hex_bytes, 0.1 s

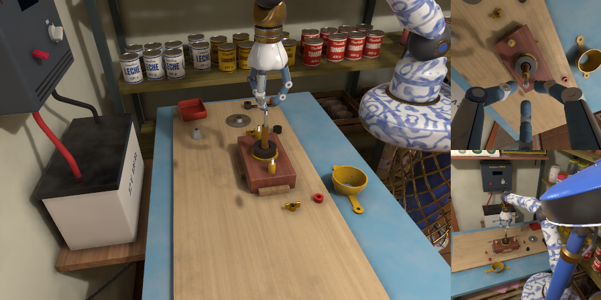R 84 364 683, 0 100 -1, 61 -1 -79, 30, tips 0 -23 147, 20 11 147, -20 11 146. Base. Camera 593, -3 60 80, 100 5 0

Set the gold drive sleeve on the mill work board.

80180189F800800800C97800800800800800800800800800800800800
